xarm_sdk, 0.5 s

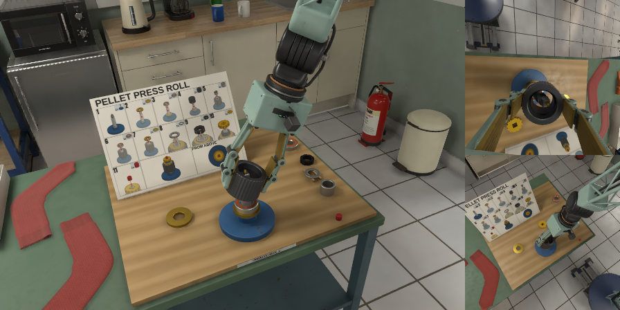R 730 348 156, 6 37 -93, 15 91 38, 88. Camera 84 617 719, 77 -28 -57, -38 -92 -5
arm.set_servo_cartesian([729.7, 347.8, 156.1, 158.0, 0.1, 170.7])
arm.set_gripper_position(424)

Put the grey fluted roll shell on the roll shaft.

arm.set_servo_cartesian([729.5, 346.5, 152.0, 158.0, 0.1, 170.8])
arm.set_gripper_position(379)
